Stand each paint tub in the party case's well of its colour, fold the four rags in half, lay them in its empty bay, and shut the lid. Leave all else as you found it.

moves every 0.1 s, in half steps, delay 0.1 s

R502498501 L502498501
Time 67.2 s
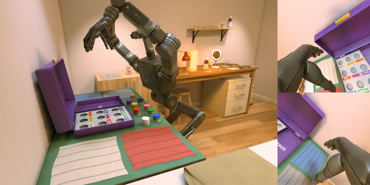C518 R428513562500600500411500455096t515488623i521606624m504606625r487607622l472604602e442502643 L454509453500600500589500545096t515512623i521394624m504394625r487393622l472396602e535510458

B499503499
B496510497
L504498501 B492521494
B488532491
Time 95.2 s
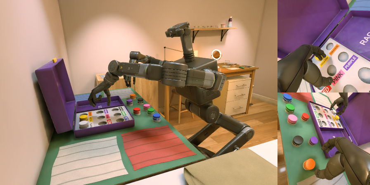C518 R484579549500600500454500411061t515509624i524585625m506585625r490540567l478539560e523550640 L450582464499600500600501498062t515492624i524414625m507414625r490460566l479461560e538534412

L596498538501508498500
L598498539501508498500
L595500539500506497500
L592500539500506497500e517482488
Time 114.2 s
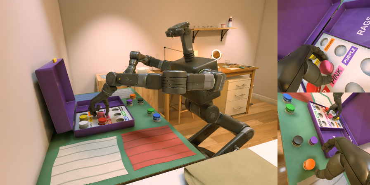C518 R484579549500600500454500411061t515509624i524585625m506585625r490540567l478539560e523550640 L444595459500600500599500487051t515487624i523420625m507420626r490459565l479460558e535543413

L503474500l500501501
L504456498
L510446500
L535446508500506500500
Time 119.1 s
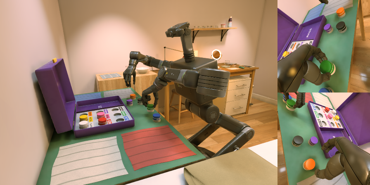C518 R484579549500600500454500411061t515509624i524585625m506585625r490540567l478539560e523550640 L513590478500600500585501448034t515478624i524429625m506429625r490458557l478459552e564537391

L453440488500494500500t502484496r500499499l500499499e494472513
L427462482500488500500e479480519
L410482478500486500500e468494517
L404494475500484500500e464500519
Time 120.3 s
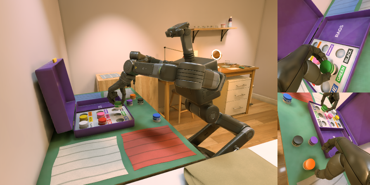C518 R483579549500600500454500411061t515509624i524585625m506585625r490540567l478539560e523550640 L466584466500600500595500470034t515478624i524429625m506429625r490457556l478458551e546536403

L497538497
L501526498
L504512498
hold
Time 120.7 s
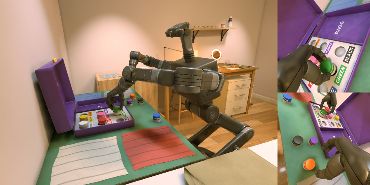C518 R484579549500600500454500411061t515509624i524585625m506585625r490540567l478539560e523550640 L465591466500600500595500470034t515478624i524429625m506429625r490457556l478458551e545539403

hold
hold
L503502500
L503508500
L503514500
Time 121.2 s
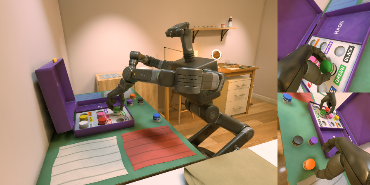C518 R484579549500600500454500411061t515509624i524585625m506585625r490540567l478539560e523550640 L465591466499600500595500470034t515478624i524429625m506429625r490457556l478458551e545539403

L503514500
L503514500t500484497r500499500
L501512498
L501506498
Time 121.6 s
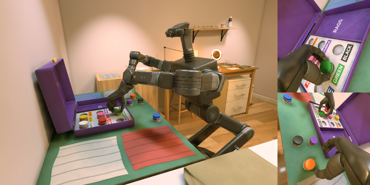C518 R484579549500600500454500411061t515509624i524585625m506585625r490540567l478539560e523550640 L465595466500600500595500470034t515478624i524429625m506429625r490457556l478458551e545541403

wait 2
Lt501492498i499504499m500504499
Lt501500500i500501500m500501500
Lt500501500i500499500m500499500
Lt500501500i500498500m500498500
Lt500502500i500497500m500497500
Lt500502500i500497500m500497500
Lt500506500i500494500m500493500r500502503l500501503
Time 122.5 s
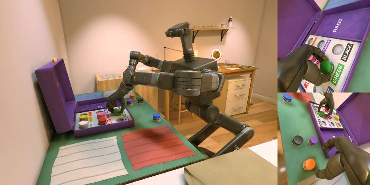C518 R484579549500600500454500411061t515509624i524585625m506585625r490540567l478539560e523550640 L465595466500600500595500470040t515482624i524426625m506426625r490457556l478458551e545541403

Li500494500r500501503
Lt500504500r500502506l501502506
Lr500501504l501501504
Ll500500503
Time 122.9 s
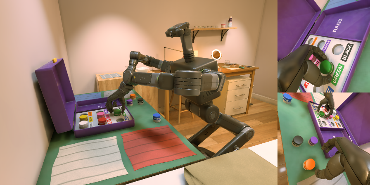C518 R484579549500600500454500411061t515509624i524585625m506585625r490540567l478539560e523550640 L465595466500600500595500470051t514486624i524421625m506420625r490459561l478460556e545541403

Lr500500502l500500502
Lr500500502
Lr500500502
Lr500500502l501500501
Lt501499500
Lr500500502l500500501
Lt500502500i500497500m500497500r500501501l500501501
L503488500t500505500i500494500m500495500
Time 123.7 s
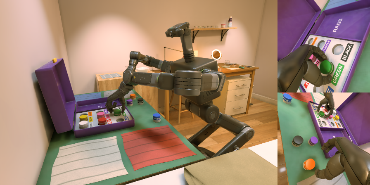C518 R484579549500600500454500411061t515509624i524585625m506585625r490540567l478539560e523550640 L465595466500600500595500470051t515486624i524420625m506420625r490459566l478461559e545541403

L503476500m500495500e503482503
L503460500
L508450499
L531450494500506500500
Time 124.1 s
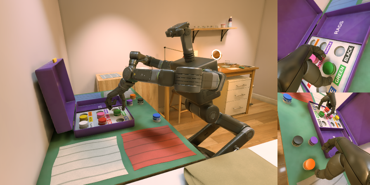C518 R484579549500600500454500411061t515509624i524585625m506585625r490540567l478539560e523550640 L466588466499600500595500470061t515491624i524415625m506415625r490460566l478461560e546537403

L557456490500514500500
L580474488501518498500
L594488487501520498500
L600498486500522500500e570504456
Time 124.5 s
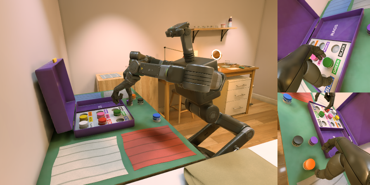C518 R484579549500600500454500411061t515509624i524585625m506585625r490540567l478539560e523550640 L480583464500600500591500460061t515491624i524415625m506415625r490460566l478461560e556537396

L602498486500524500500
L603498489500524497500
L601500487500522497500
L598500488501522498500
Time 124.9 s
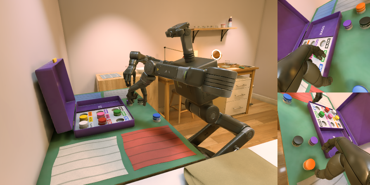C518 R484579549500600500454500411061t515509624i524585625m506585625r490540567l478539560e523550640 L501582462499600500584500445061t515491624i524415625m506415625r490460566l478461560e571539388

L597502486501522498500
L584514489500520497500
L566528492498516499500
L541544495e536520491
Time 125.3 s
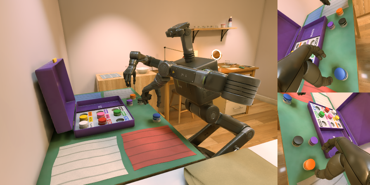C518 R484579549500600500454500411061t515509624i524585625m506585625r490540567l478539560e523550640 L518585459500600500575500434061t515491624i524415625m506415625r490460566l478461560e585545383

L521554497501504498500e519520495
L510556500e508516496
L506554499
L503540500
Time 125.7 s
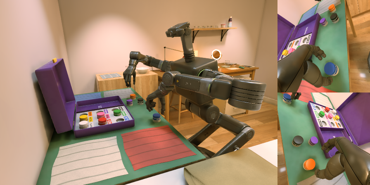C518 R483579549500600500454500411061t515509624i524585625m506585625r490540567l478539560e523550640 L520597459500600500574500433061t515491624i524415625m506415625r490460566l478461560e588548382

L503526500
L502512501
hold
hold
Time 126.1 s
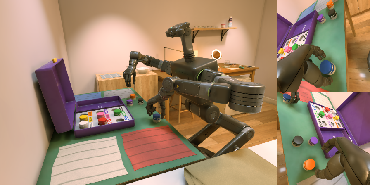C518 R484579549500600500454500411061t515509624i524585625m506585625r490540567l478539560e523550640 L520601459500600500574500433061t515491624i524415625m506415625r490460566l478461560e588550382

hold
Lt500493500i500507500m500506500
Lt500488500i500512500m500511500
Lt500487500i500512500m500512500
Lt500489500i500512500m500512500
Lt500501500i500501500m500501500
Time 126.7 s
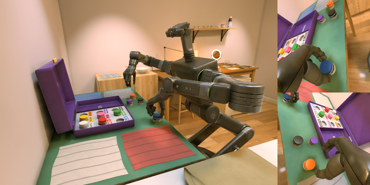C518 R484579549500600500454500411061t515509624i524585625m506585625r490540567l478539560e523550640 L520601459500600500574500433039t515480624i524426625m506426626r490460566l478461560e588550382

Lt501496499i499502500m500502499r500500499l500499499
Lt501488497i499504499m500504498r500500497l501500497
Lt501484496i499507498m500507497
Lt501486497i499507498r500500497l501499497
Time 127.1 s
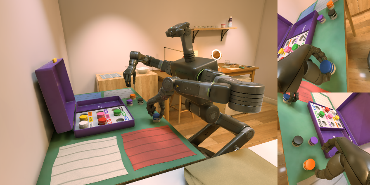C518 R484579549500600500454500411061t515509624i524585625m506585625r490540567l478539560e523550640 L520601459500600500574500433035t515478624i524427625m506427625r490460564l479461558e588550382

Lt501485497i499510498m500509497r500500497l501499497
Lm500509498
Lr500500497l500500498
Lr500500497l500500498
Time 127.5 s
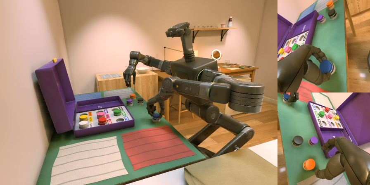C518 R484579549500600500454500411061t515509624i524585625m506585625r490540567l478539560e523550640 L520601459500600500574500433034t515478624i524429625m506429625r490460561l479460555e588550382

hold
L503488500i499508499m500507498r500499498l500499498
L503476500
L503460500
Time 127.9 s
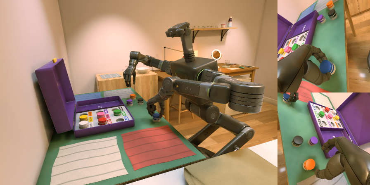C518 R484579549500600500454500411061t515509624i524585625m506585625r490540567l478539560e523550640 L521599459500600500574500433034t515478624i524429625m506429625r490460558l479460552e588549382

L500446500i499508498r499499499l500499499
L491430498
L480424496
L451438491500492500500r500499499
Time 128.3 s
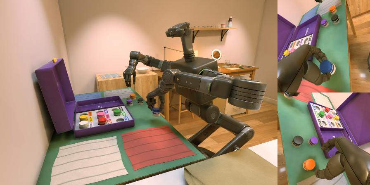C518 R484579549500600500454500411061t515509624i524585625m506585625r490540567l478539560e523550640 L519588459500600500574500433034t515478624i524429625m506429625r490459557l478458551e587545383

L425462485500482500500e453468513
L410484480500478500500
L406492479499478502500
L406498479499480502500
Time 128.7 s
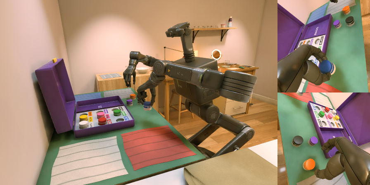C518 R483579549500600500454500411061t515509624i524585625m506585625r490540567l478539560e523550640 L503581455501600500582500442034t515478624i524429625m506429625r490458556l478458551e576540386

L404498478499480502500
R503498500 L403498480499480502500e440490526
L407500481499480502500e444488527
L420504484499482502500
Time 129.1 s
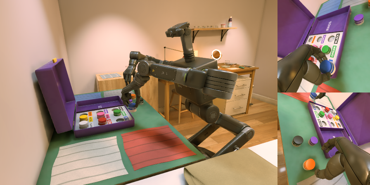C518 R484579549500600500454500411061t515509624i524585625m506585625r490540567l478539560e523550640 L483581451501600500589499454034t515478624i524429625m506429625r490458556l478458551e563538391

L437514485499486502500
L462528489500492503500
L484540494500496503500
L497538497
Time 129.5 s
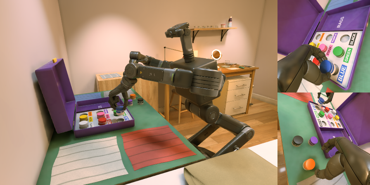C518 R484579549500600500454500411061t515509624i524585625m506585625r490540567l478539560e523550640 L471585449501600500592499462034t515478624i524429625m506429625r490458556l478458551e558540394

L500526500
L503512500
L503504500
hold
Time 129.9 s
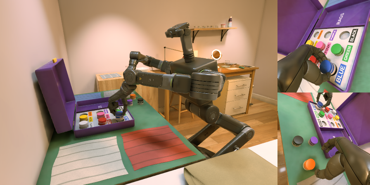C518 R484579549500600500454500411061t515509624i524585625m506585625r490540567l478539560e523550640 L471590449500600500593500462034t515478624i524429625m506429625r490458556l478458551e557542393

hold
hold
L503502500
L503508500
L503514500
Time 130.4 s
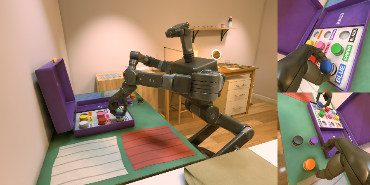C518 R484579549500600500454500411061t515509624i524585625m506585625r490540567l478539560e523550640 L471591448500600500593500462034t515478624i524429625m506429625r490458556l478458551e557543393

L503514500
L503514500
L503512500
Le497496503
